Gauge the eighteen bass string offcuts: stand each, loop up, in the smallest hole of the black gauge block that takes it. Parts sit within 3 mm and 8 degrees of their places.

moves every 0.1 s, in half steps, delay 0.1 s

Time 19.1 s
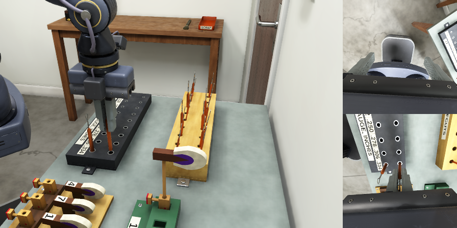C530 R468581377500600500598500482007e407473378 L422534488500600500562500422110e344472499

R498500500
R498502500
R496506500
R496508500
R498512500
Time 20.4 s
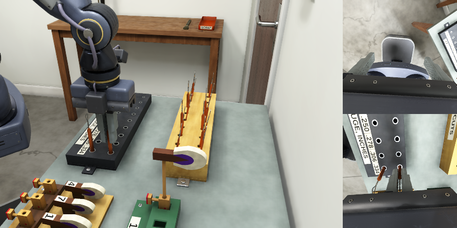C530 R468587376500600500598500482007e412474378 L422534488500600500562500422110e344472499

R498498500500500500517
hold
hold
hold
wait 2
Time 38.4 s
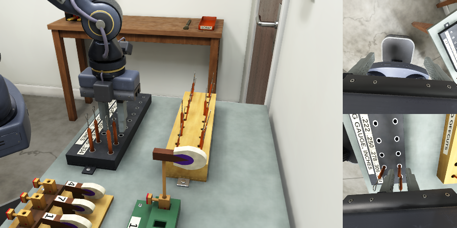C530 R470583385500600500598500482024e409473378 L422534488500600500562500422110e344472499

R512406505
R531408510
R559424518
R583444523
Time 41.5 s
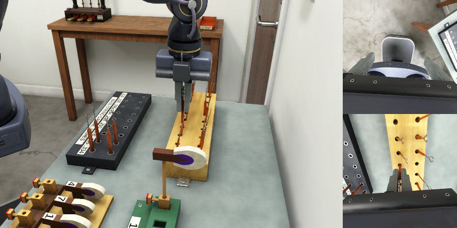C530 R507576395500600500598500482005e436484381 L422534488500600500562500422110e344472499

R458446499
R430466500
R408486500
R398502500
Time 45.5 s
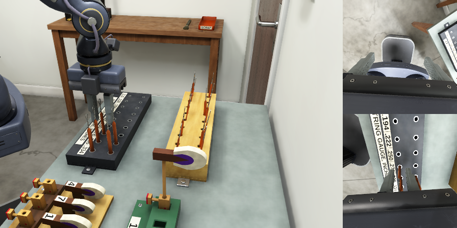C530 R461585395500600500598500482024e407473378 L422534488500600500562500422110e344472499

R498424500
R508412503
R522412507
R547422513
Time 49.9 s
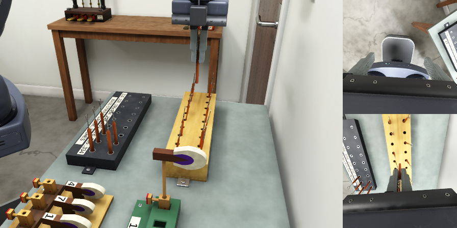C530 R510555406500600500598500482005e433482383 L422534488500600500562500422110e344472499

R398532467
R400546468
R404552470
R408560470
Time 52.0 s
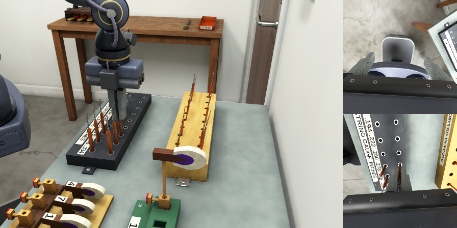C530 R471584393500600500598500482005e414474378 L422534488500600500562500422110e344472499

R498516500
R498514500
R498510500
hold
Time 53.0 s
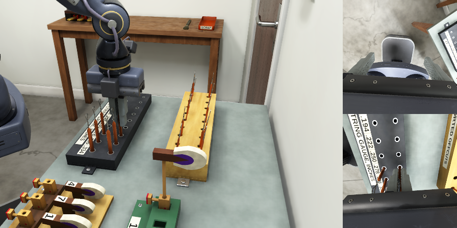C530 R471588393500600500598500482005e416475378 L421534488500600500562500422110e344472499

hold
hold
hold
hold
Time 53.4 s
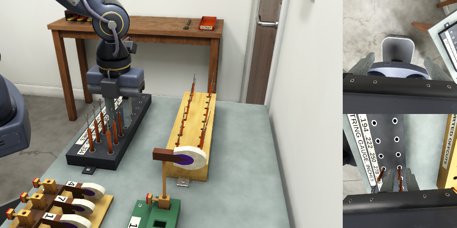C530 R472588393500600500598500482024e416475378 L422534488500600500562500422110e344472499

hold
R498486500
R498470500
R498446502
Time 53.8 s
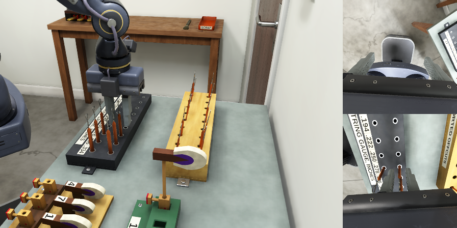C530 R472585393500600500598500482024e414474378 L422534488500600500562500422110e344472499

R498430500
R506418496
R518416493
R543424485
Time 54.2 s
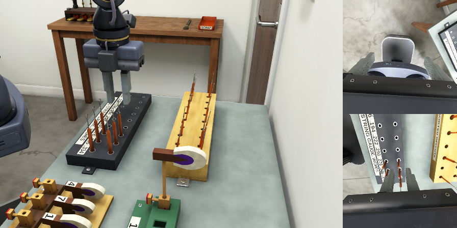C530 R474569392501600500598499482024e406472378 L421534488500600500562500422110e344472499

R566436474
R582452469
R588468466
R592486464
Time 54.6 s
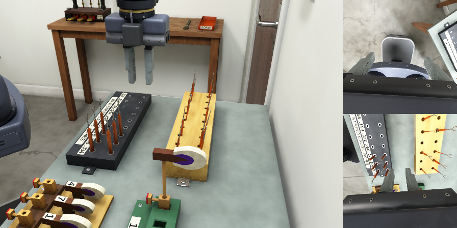C530 R490558386500600501598500482024e416475378 L422534488500600500562500422110e344472499

R594498464
R592514466e586544497
R588530468e584550495
R568550474e570546496
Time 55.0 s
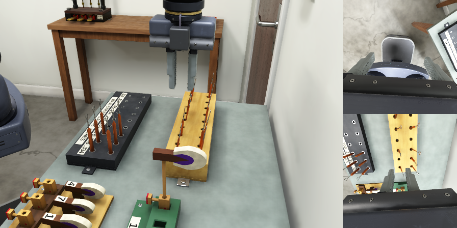C530 R510561378500600501598501482024e434484378 L422534488500600500562500422110e344472499

R547564483e556540498
R523576491
R506580498
R498574500
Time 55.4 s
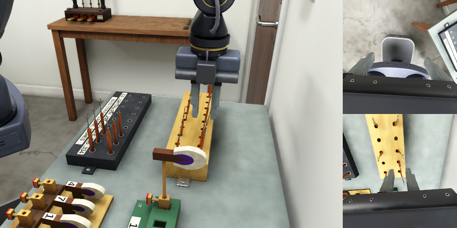C530 R517577376500600501598500482024e443491378 L422534488500600500562500422110e344472499

R496558500
R496542500
R498522500
R496510502
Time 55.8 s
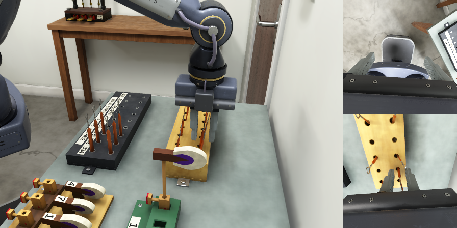C530 R517587376500600501598500482024e446493377 L422534488500600500562500422110e344472499

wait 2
R498496500
R498496500500500500494
R494496500
R490498501
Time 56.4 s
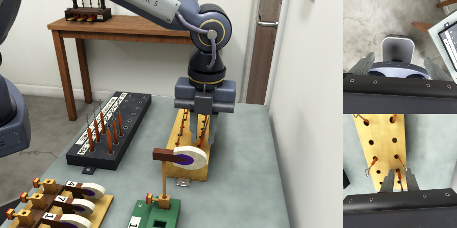C530 R517587376500600501598500482024e446493377 L422534488500600500562500422110e344472499

hold
hold
hold
R496498500500500500482
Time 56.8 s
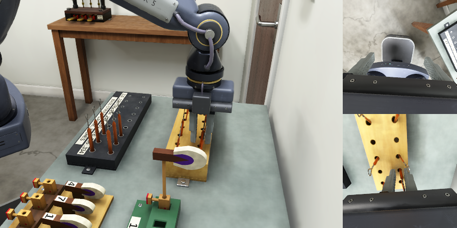C530 R516587376500600500598500482018e446493377 L422534488500600500562500422110e344472499

hold
hold
hold
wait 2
R498484500
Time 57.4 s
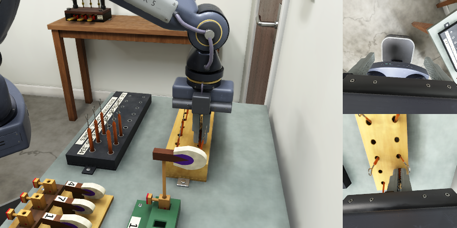C530 R516588376500600501598500482005e446493377 L422534488500600500562500422110e344472499

R498468500
R498440502
R496418502
R488402505
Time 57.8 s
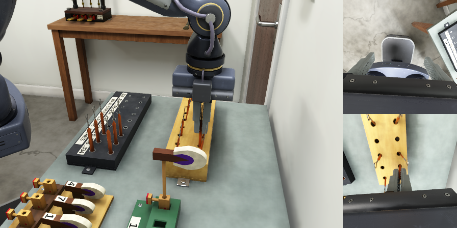C530 R516576376500600500598500482005e442489378 L422534488500600500562500422110e344472499

R473402512
R452408523
R432424532
R415440541
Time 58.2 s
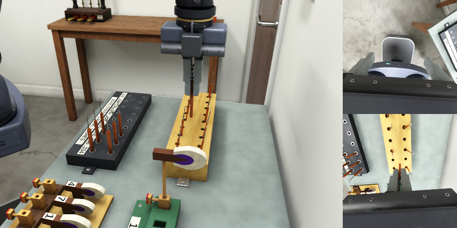C530 R507558381501600500598499482005e430481379 L422534488500600500562500422110e344472499

R407458546
R403476548
R401488548
R399504550
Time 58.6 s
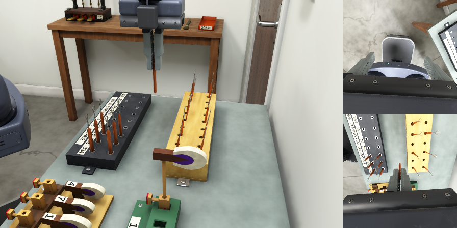C530 R487552391501600500598499482005e412474378 L422534488500600500562500422110e344472499

R401520550
R411540544
R419556539
R438576530
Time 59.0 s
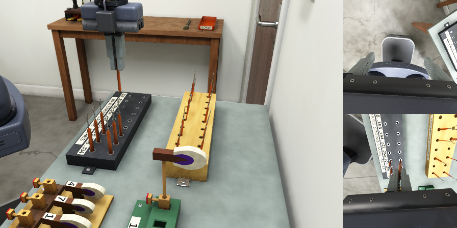C530 R468560400500600500598500482005e399472376 L421534488500600500562500422110e344472499

R459586519
R479580509
R492568503
R498548500
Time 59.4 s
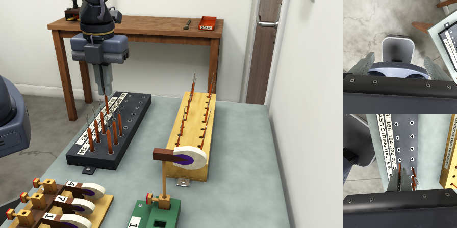C530 R463577403500600500598500482005e405472377 L422534488500600500562500422110e344472499

R498528500
R498510500
hold
hold
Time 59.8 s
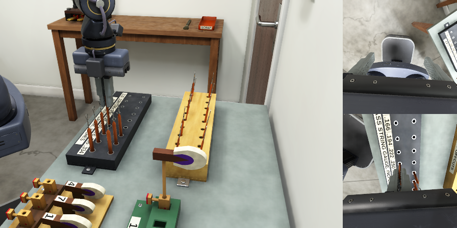C530 R463581403500600500598500482005e407473378 L421534488500600500562500422110e344472499

R498500500
R498502500
R496506500
R496508500
R496512500
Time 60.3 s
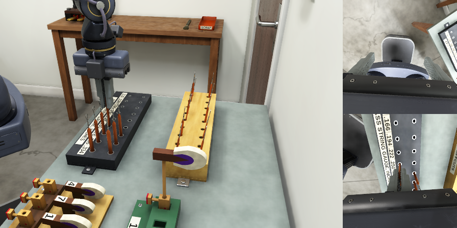C530 R463582403500600500598500482005e408473378 L422534488500600500562500422110e344472499

R498514500
R498518500
R498518500
R498514500
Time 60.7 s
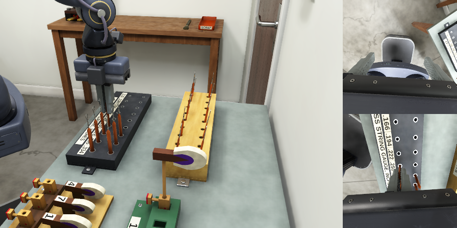C530 R463586403500600500598500482005e411474378 L422534488500600500562500422110e344472499

R498508500
R498504500
hold
hold
R498500500500500500519
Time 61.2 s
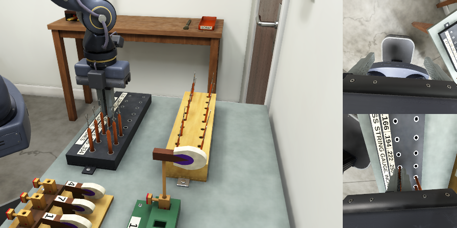C530 R463588403500600500598500482005e413474378 L421534488500600500562500422110e344472499

hold
hold
hold
hold
hold
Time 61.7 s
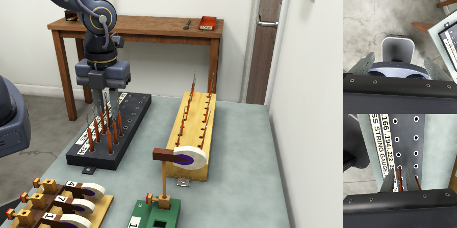C530 R463588403500600500598500482024e413474378 L422534488500600500562500422110e344472499

hold
hold
R498486500
R498470500
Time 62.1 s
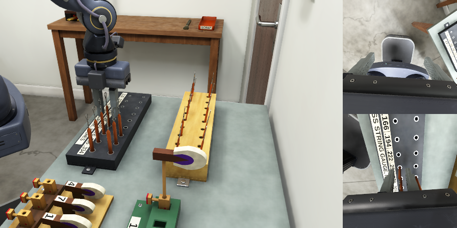C530 R463588403500600500598500482024e412474378 L422534488500600500562500422110e344472499

R498446500
R498428502
R506414506
R517410511
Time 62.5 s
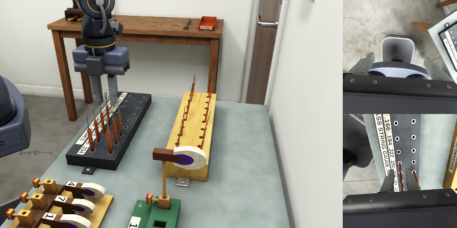C530 R463575404500600500598500482024e403472377 L421534488500600500562500422110e344472499

R539420524
R558432538
R573450549
R581466551
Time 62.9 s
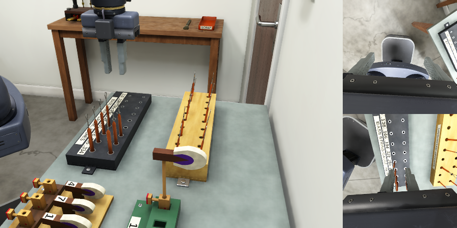C530 R473559410500600500598500482024e409473378 L421534488500600500562500422110e344472499

R585480553
R585490555e591528526
R587500556e594536528
R585510553
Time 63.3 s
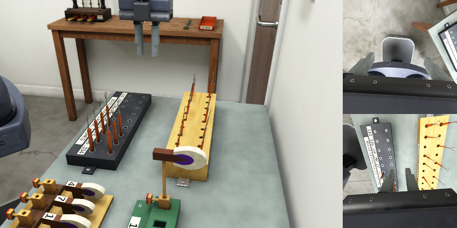C530 R492555421499600500598501482024e428479384 L422534488500600500562500422110e344472499

R583524555
R579536551
R567552544
R556568538
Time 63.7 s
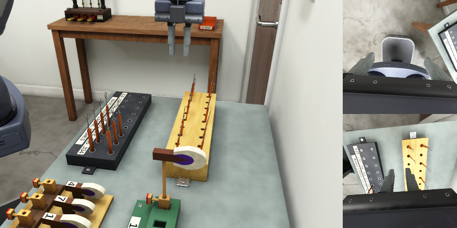C530 R510562432499600500598501481024e446489393 L422534488500600500562500422110e344472499

R533580522
R513584509
R502574500e522524501
R498562500e520522499
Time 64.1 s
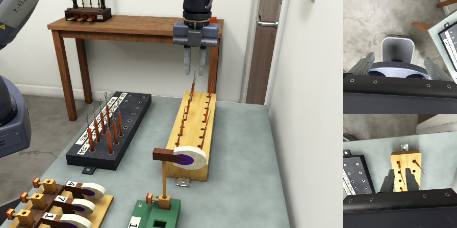C530 R516579436499600500598501482024e453496396 L422534488500600500562500422110e344472499

R496542500e514516501
R496524500e508510503
R496510500e504506500
hold
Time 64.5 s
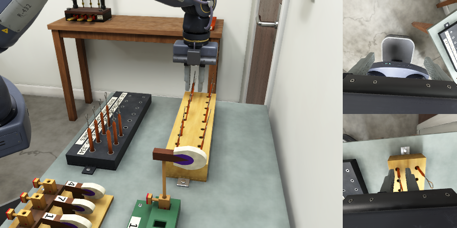C530 R516587436500600500598500482024e455499396 L422534488500600500562500422110e344472499

hold
hold
R494496502500500500495
R490496503500500500476
R490498501
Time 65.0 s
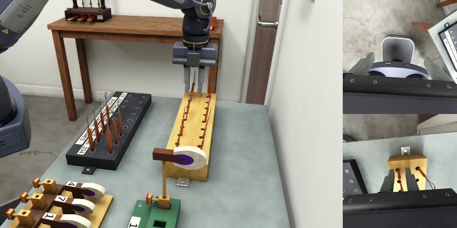C530 R516587436500600501598500482024e455498396 L422534488500600500562500422110e344472499

R494498500
hold
hold
hold
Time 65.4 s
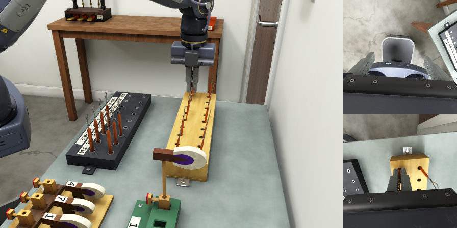C530 R515587436500600501598500482005e455498396 L422534488500600500562500422110e344472499

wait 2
R498486500
R498472500
R498448502
R496428500
R492418495
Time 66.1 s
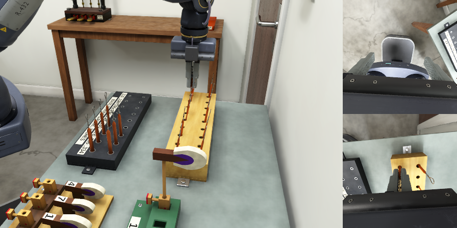C530 R515580436500600501598500482005e452495396 L422534488500600500562500422110e344472499

R487420491
R467436476
R449456459
R432478442
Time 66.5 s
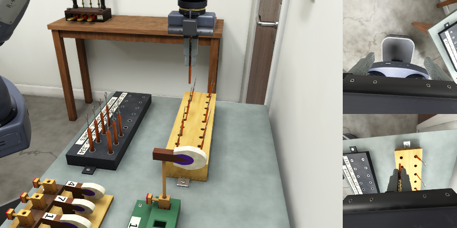C530 R510565433500600501598500482005e443487392 L422534488500600500562500422110e344472499

R422494435
R420508435
R420516435
R422524435
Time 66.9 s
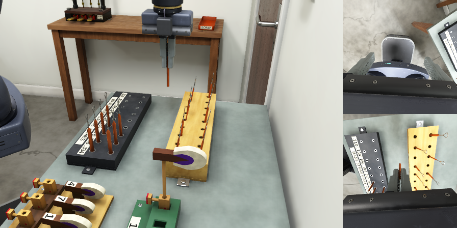C530 R494565419500600501598500482005e428479383 L421534488500600500562500422110e344472499

R424530435
R428536439
R435538448
R450536461
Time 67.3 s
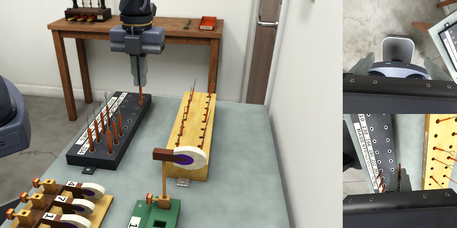C530 R479573406500600501598500482005e415475379 L421534488500600500562500422110e344472499

R468534474
R481530485
R492522495
hold
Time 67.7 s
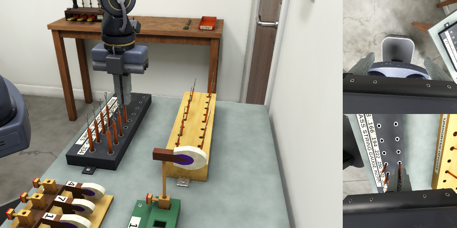C530 R473580401500600501598500482005e415475378 L422534488500600500562500422110e344472499

R498502500
R498498500
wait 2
R498500500
R498502500
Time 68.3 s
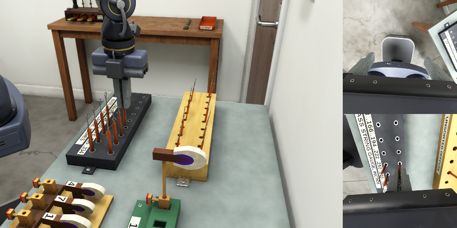C530 R473581401500600500598500482005e415475378 L422534488500600500562500422110e344472499

R498506500
R498508500
R498512500
R496514500
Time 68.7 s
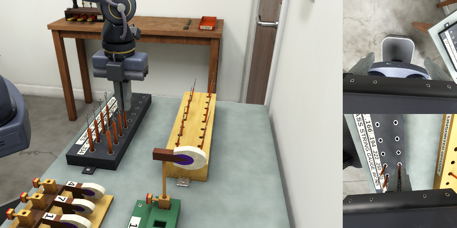C530 R473583401500600500598500482005e416475379 L421534488500600500562500422110e344472499

R498516500
R498516500
R498514500
R498510500
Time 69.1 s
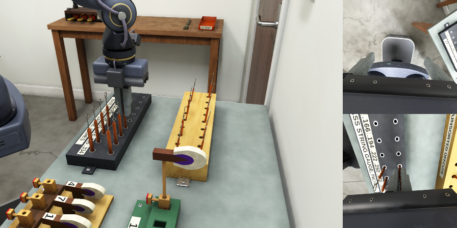C530 R473587401500600500598500482005e419476379 L422534488500600500562500422110e344472499

R498504500
hold
hold
R498498500500500498519
hold
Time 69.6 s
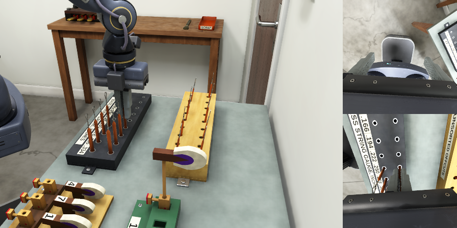C530 R473587401500600501598500482005e419476379 L422534488500600500562500422110e344472499

hold
hold
hold
hold
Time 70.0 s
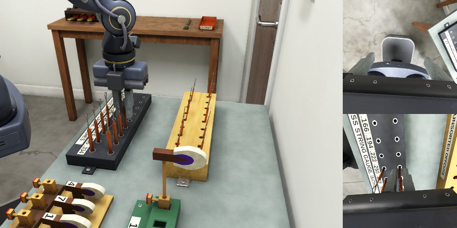C530 R473587401500600501598500482024e419476379 L422534488500600500562500422110e344472499

hold
hold
R498488500
R498474500
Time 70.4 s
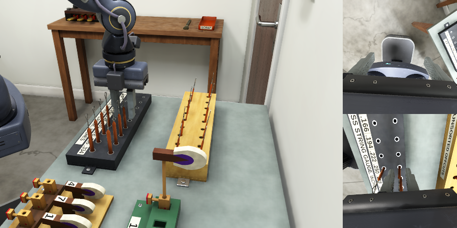C530 R473587401500600501598500482024e419476379 L422534488500600500562500422110e344472499

R498450500
R498428500
R504412498
R516408493
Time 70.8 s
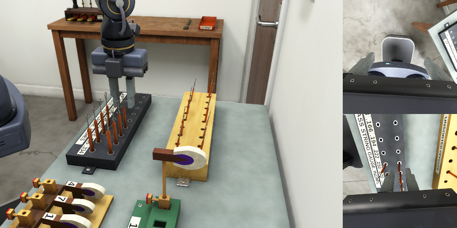C530 R473575401501600501598499482024e410474378 L422534488500600500562500422110e344472499

R539416482
R560432474
R576454465
R587476461
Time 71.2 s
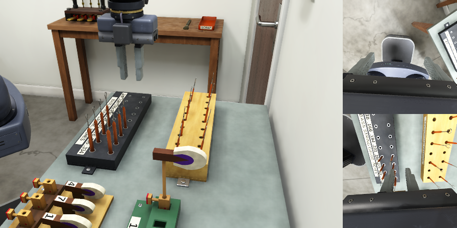C530 R483559397500600501598500482024e413474378 L421534488500600500562500422110e344472499

R589502462e576528499
R585524463
R566552468
R547572479
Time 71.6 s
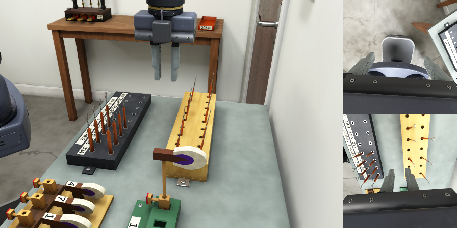C530 R502561389500600501598500482024e429481378 L422534488500600500562500422110e344472499

R527584488
R510586497
R500576500
R496558500
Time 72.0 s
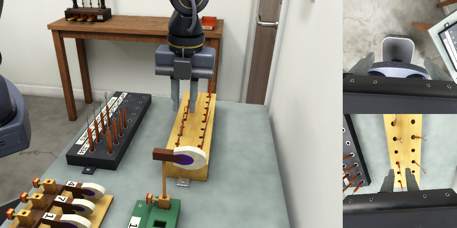C530 R507579387500600501598500482024e438486378 L422534488500600500562500422110e344472499

R496538500
R498524500
hold
hold
